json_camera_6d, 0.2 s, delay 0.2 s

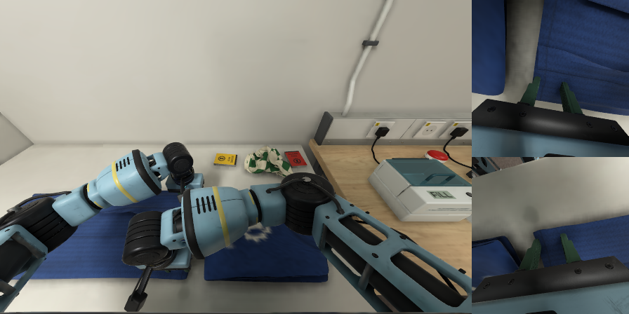R -159 300 429, 1 74 68, -100 2 0, 40. L -166 158 585, -1 75 67, -100 -1 0, 40. Base. Head 0 42. Camera 1379, 0 -74 -67
{"right": {"position": [-0.159, 0.300, 0.429], "rotation": [0.017, 0.676, -0.737, -1.000, 0.020, -0.005], "gripper": 0.040}, "left": {"position": [-0.166, 0.158, 0.585], "rotation": [-0.005, 0.666, -0.746, -1.000, -0.008, 0.000], "gripper": 0.040}, "base": [0.000, 0.000, 0.000], "head": [0.001, 0.732]}

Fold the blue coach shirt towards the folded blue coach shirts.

{"right": {"position": [-0.159, 0.302, 0.431], "rotation": [0.017, 0.676, -0.736, -1.000, 0.019, -0.005], "gripper": 0.040}, "left": {"position": [-0.167, 0.161, 0.588], "rotation": [-0.006, 0.666, -0.746, -1.000, -0.009, 0.000], "gripper": 0.040}, "base": [0.000, 0.000, 0.000], "head": [-0.001, 0.732]}
